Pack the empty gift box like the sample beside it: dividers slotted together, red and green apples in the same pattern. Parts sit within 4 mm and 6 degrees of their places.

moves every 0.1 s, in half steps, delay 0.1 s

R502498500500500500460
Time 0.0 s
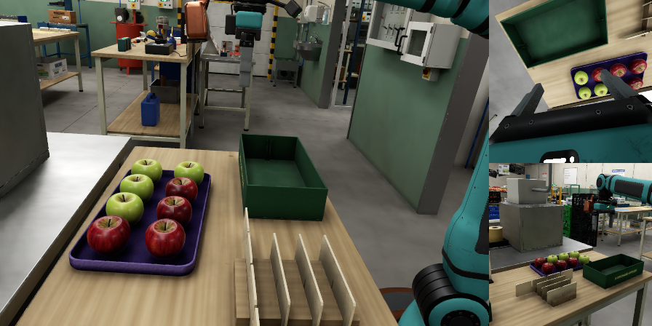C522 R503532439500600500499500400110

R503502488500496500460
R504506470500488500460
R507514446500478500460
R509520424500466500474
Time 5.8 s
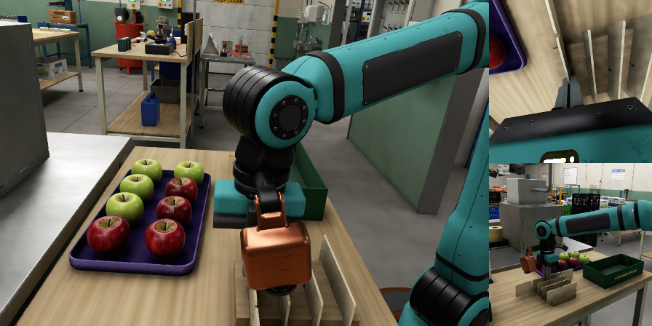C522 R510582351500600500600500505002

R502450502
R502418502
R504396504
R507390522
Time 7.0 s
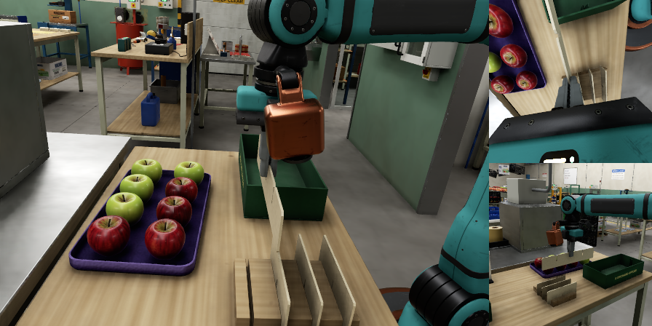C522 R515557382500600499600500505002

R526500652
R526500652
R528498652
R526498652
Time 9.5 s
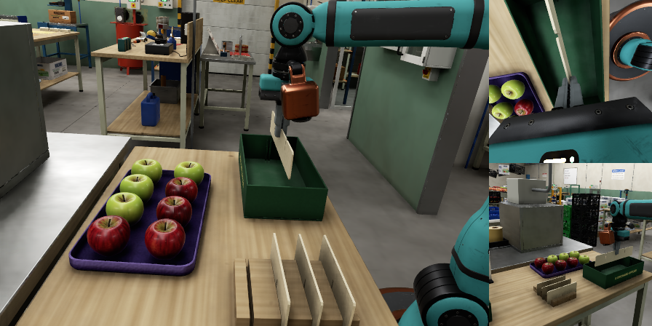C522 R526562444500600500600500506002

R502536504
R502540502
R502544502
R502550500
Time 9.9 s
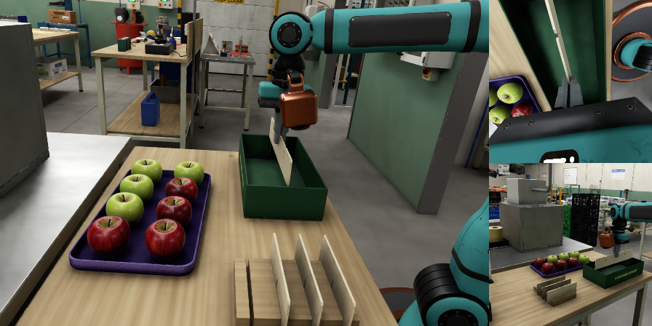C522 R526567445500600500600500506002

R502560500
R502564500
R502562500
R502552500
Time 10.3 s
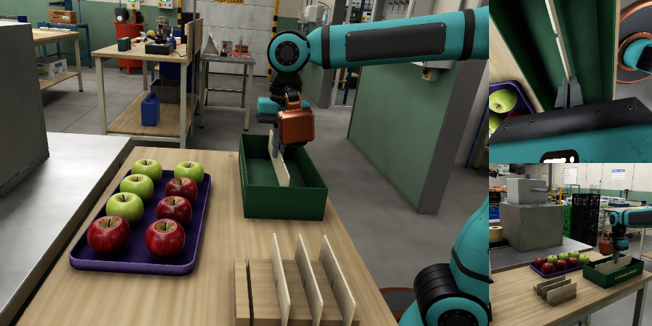C522 R526576445500600500600500506002

R502534500
hold
hold
hold
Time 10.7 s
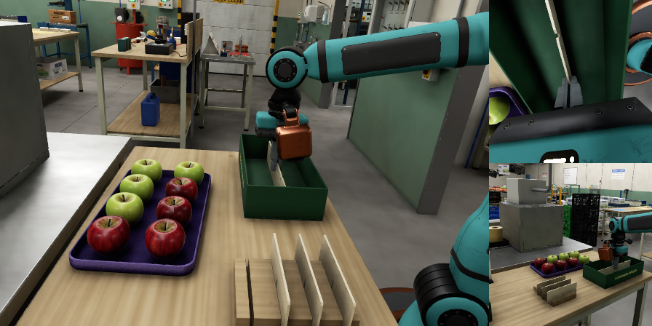C522 R526583445500600500600500506002

R502500498500500500520
hold
hold
R502498500
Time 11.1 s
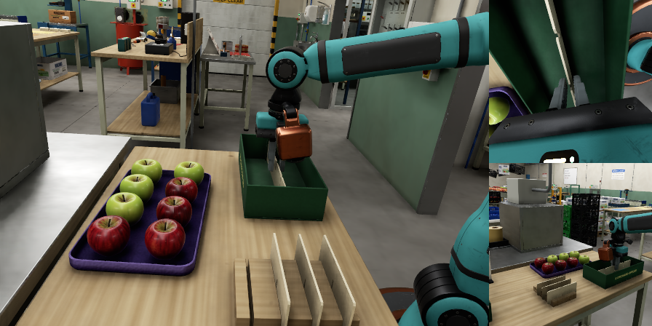C522 R526583445500600500600500506022

R502494500
R502476500
R502450500
R502414500
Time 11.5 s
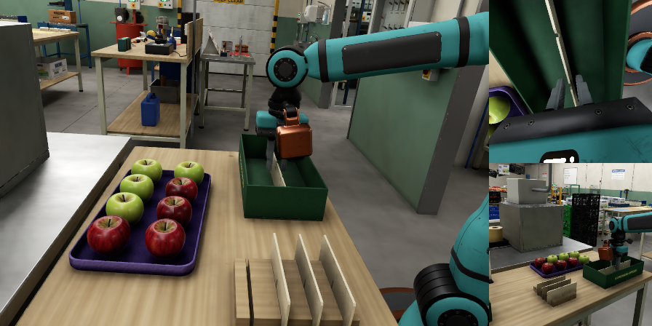C522 R526582445500600500600500506022

R502388494
R502388462
R505408426500502500510
R507442388
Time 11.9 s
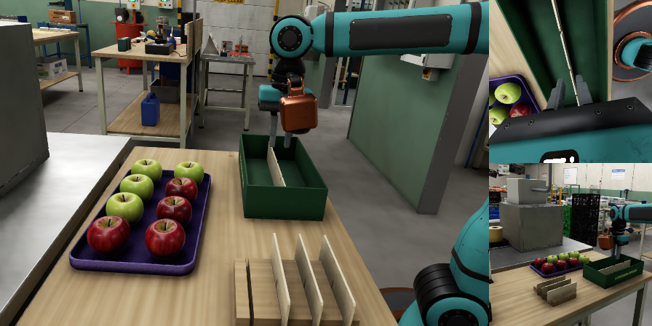C522 R526566443500600500600500506022

R508470366
R511492354
R511502350
R511506350
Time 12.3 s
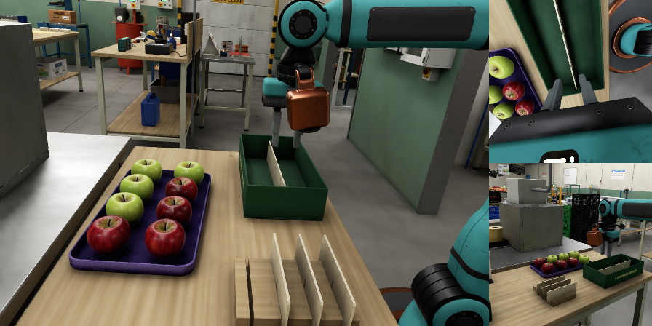C522 R527561422500600501600500505032

R509506350
R510506348
R510506348
R510508348
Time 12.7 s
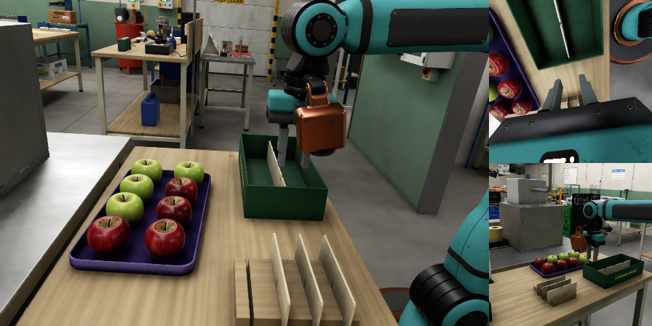C522 R528562398500600501600500505032

R509508350
R509510354
R511510362
R510516378
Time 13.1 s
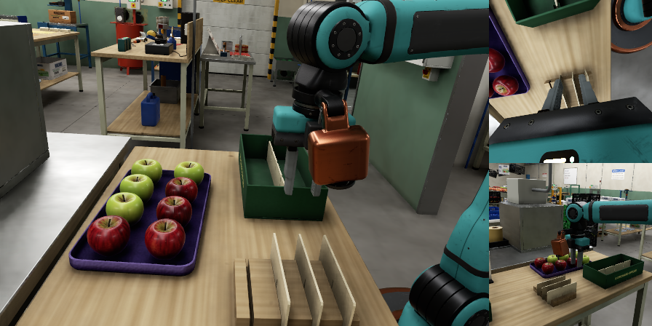C522 R528563375500600501600500505032

R509520396
R507526424
R505530450
R504524474
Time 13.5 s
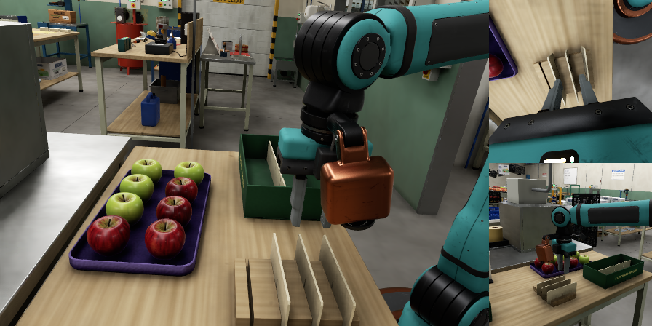C522 R529567359500600501600500505032

hold
hold
hold
hold
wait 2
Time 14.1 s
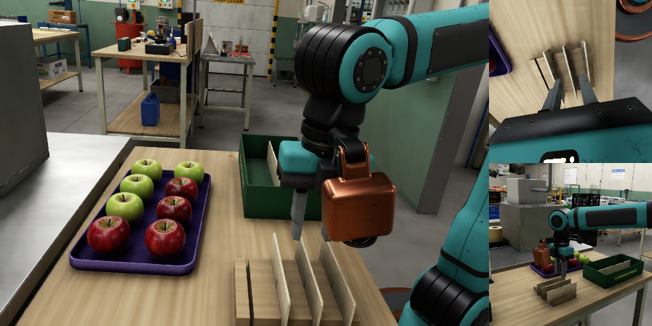C522 R529569356500600500600500505032

R502498502
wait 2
R502516502
R502534502
R502552502
R502558502
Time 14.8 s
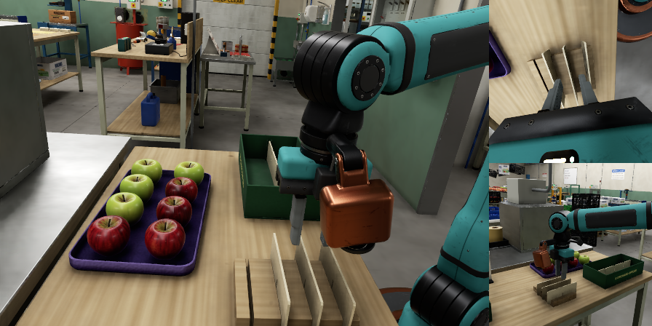C522 R529572357500600500600500505032

R502554502
R502546502
R502528500
R502514500
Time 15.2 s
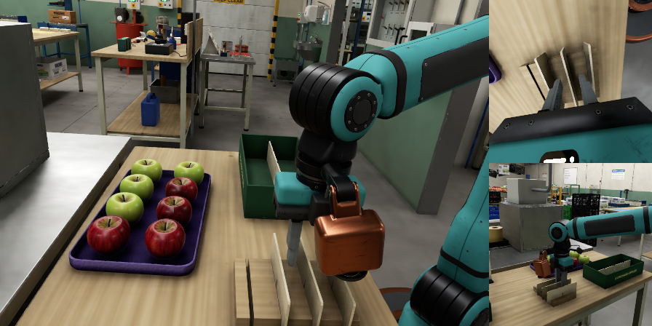C522 R529581357500600500600500505032

hold
R502498502500500500468
R502498502
hold
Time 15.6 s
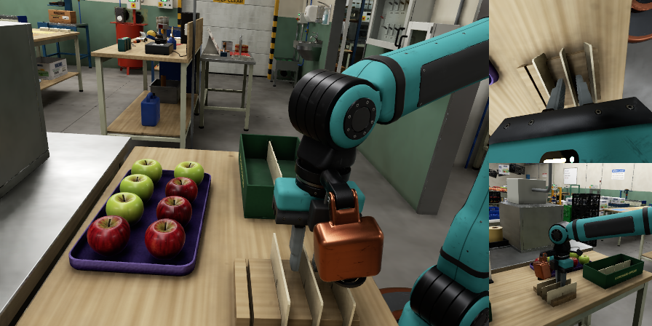C522 R529582357500600500600500505011

hold
R502494500
R502476500
R502450500
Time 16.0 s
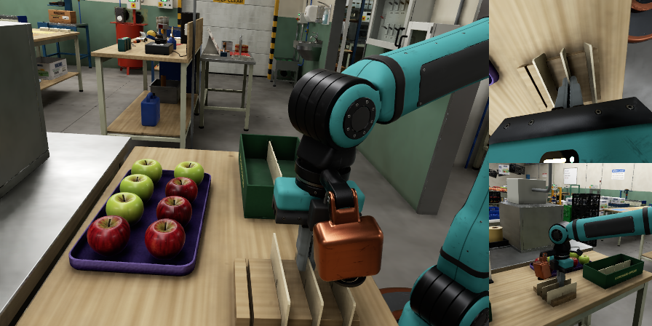C522 R529582357500600500600500505002

R502420502
R502398504500502500500
R501390522500508500500
R501396544500518500500
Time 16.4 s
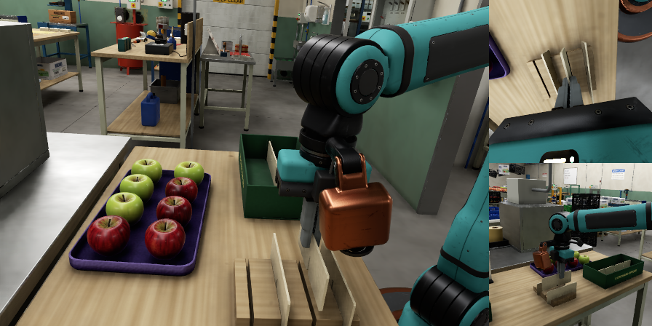C522 R529570357500600500600500504002

R501422578500530500500
R501448606500542500500
R500474622500548500500
R500488628502550500500
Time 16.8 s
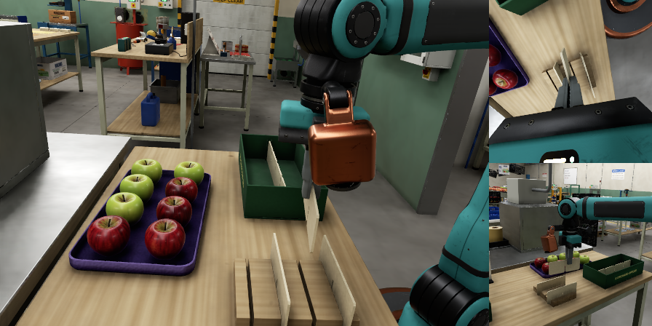C522 R529558369500600499599500487002

R502496626502552500500
R500498624502552500500
R500498620502552500500
R501500618502552500500
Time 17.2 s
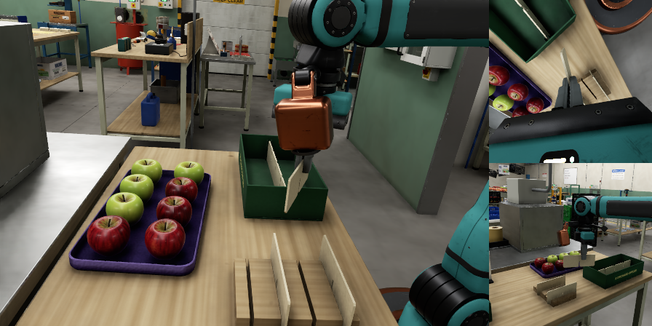C522 R529557389501600499592499460002

R501500616502552500500
R501500614502552502500
R501498614502552502500
R501498614502552500500
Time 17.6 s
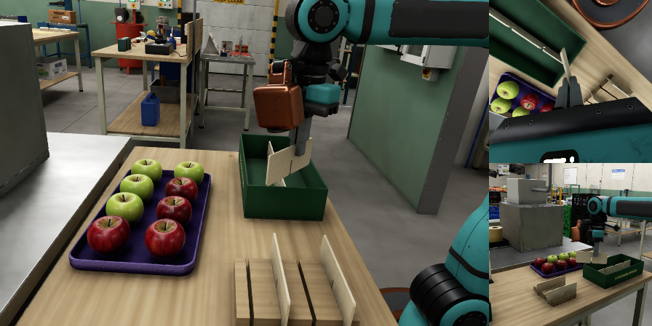C522 R529557407500600499576499435002

R501500616502554500500
R501500616502554500500
R501500618502552500500
R500500620502552500500
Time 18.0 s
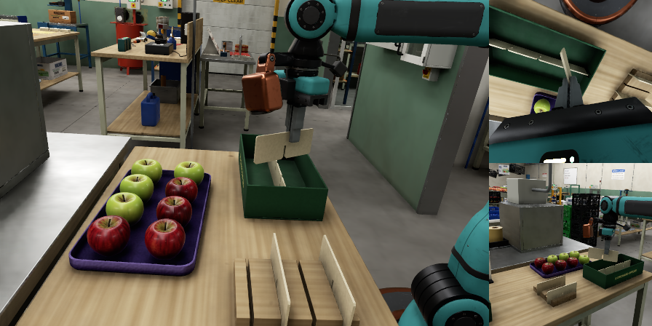C522 R529557426500600499554499416002

R500500624502552500500
R500500626504552500500
R500500622504548500500
R499502614502542500500
